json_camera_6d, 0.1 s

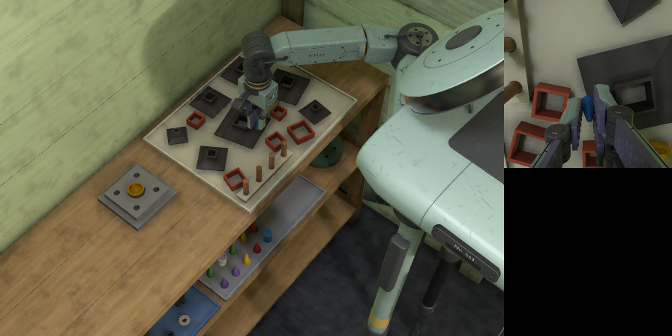R 15 -118 1829, 1 58 81, -77 -52 38, 10. Base. Camera 2247, -1 -58 -81
{"arm": {"position": [0.015, -0.118, 1.829], "rotation": [-0.641, 0.627, -0.443, -0.767, -0.517, 0.379], "gripper": 0.010}, "base": [0.000, 0.000, 0.000]}

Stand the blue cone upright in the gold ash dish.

{"arm": {"position": [-0.034, -0.095, 1.811], "rotation": [-0.641, 0.624, -0.447, -0.768, -0.520, 0.375], "gripper": 0.008}, "base": [0.000, 0.000, 0.000]}
